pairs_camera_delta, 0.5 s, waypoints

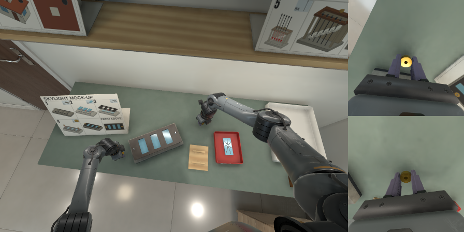R 189 42 1002, 0 39 92, 88 -43 18, 29. L -327 233 927, 0 39 92, -41 -84 36, 29. Base. Camera 975, 0 -40 -92

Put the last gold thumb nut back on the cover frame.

R: position x=-11 y=-27 z=-76 rotation rx=-0.3 ry=-11.0 rz=-26.0 grip=-10 | L: position x=+0 y=-25 z=-57 rotation rx=-0.1 ry=-11.3 rz=-26.4 grip=-10 | base forward=+0 left=+0 turn_left=+0.0
